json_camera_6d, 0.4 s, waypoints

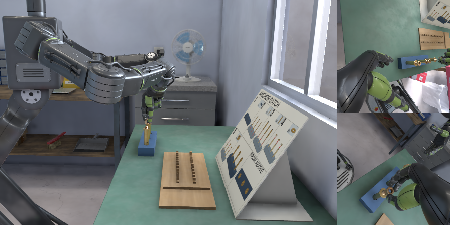R -76 23 1235, -5 97 25, -33 -25 91, 12, tips 15 33 124, 24 63 125, 7 59 125, -10 42 56, -22 42 51. L -92 -100 1536, -48 52 -71, -72 -69 -2, 96, tips 15 12 123, 21 -106 124, 4 -106 125, -13 -107 122, -28 -104 102. Base. Camera 441, 2 -97 -23
{"right": {"position": [-0.076, 0.023, 1.235], "rotation": [-0.944, 0.033, -0.328, -0.326, -0.250, 0.912], "gripper": 0.012, "thumb": [0.015, 0.033, 0.124], "index": [0.024, 0.063, 0.125], "middle": [0.007, 0.059, 0.125], "ring": [-0.010, 0.042, 0.056], "little": [-0.022, 0.042, 0.051]}, "left": {"position": [-0.092, -0.100, 1.536], "rotation": [0.498, -0.502, -0.707, -0.725, -0.688, -0.022], "gripper": 0.096, "thumb": [0.015, 0.012, 0.123], "index": [0.021, -0.106, 0.124], "middle": [0.004, -0.106, 0.125], "ring": [-0.013, -0.107, 0.122], "little": [-0.028, -0.104, 0.102]}, "base": [0.000, 0.000, 0.000]}

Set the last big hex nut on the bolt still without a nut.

{"right": {"position": [-0.077, 0.026, 1.235], "rotation": [-0.945, 0.034, -0.325, -0.322, -0.249, 0.913], "gripper": 0.000, "thumb": [0.016, 0.041, 0.122], "index": [0.023, 0.057, 0.123], "middle": [0.007, 0.058, 0.124], "ring": [-0.010, 0.043, 0.056], "little": [-0.021, 0.041, 0.051]}, "left": {"position": [-0.092, -0.100, 1.535], "rotation": [0.498, -0.502, -0.707, -0.725, -0.688, -0.022], "gripper": 0.096, "thumb": [0.015, 0.012, 0.123], "index": [0.021, -0.106, 0.124], "middle": [0.004, -0.106, 0.125], "ring": [-0.013, -0.107, 0.122], "little": [-0.028, -0.104, 0.102]}, "base": [0.000, 0.000, 0.000]}
